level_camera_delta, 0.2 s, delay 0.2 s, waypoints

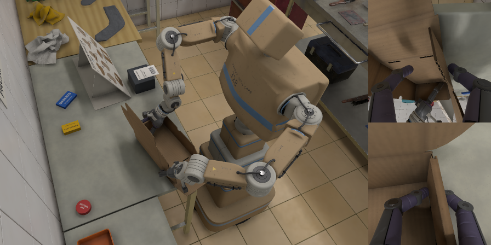R -144 1172 806, -59 77 -26, -43 -3 90, 4, tips 0 -8 144, 0 13 147. L -1 1139 613, -25 82 52, -90 0 -43, 60, tips 0 40 146, 0 -37 147. Base. Camera 1189, 4 80 60, 100 -5 0

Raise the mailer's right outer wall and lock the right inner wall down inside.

R500500500500500500496t500509496i500482492 L487500528489500495508t500504500i500494500 B500500500
